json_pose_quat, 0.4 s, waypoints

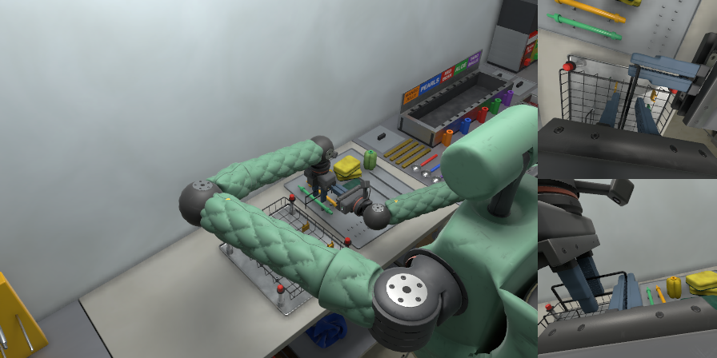R 687 -158 1023, 100 0 -1, 0 -100 -1, 3. L 688 -96 1011, 0 0 -100, -100 0 0, 28. Base. Camera -216 740 2171, 62 -43 -66, -61 -79 -6
{"right": {"position": [0.687, -0.158, 1.023], "rotation": [0.005, -0.710, 0.002, -0.705], "gripper": 0.003}, "left": {"position": [0.688, -0.096, 1.011], "rotation": [0.000, 0.708, -0.706, -0.003], "gripper": 0.028}, "base": [0.000, 0.000, 0.000]}

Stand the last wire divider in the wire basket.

{"right": {"position": [0.688, -0.158, 1.023], "rotation": [0.005, -0.710, 0.003, -0.704], "gripper": 0.000}, "left": {"position": [0.688, -0.095, 1.012], "rotation": [0.000, 0.708, -0.706, -0.004], "gripper": 0.000}, "base": [0.000, 0.000, 0.001]}
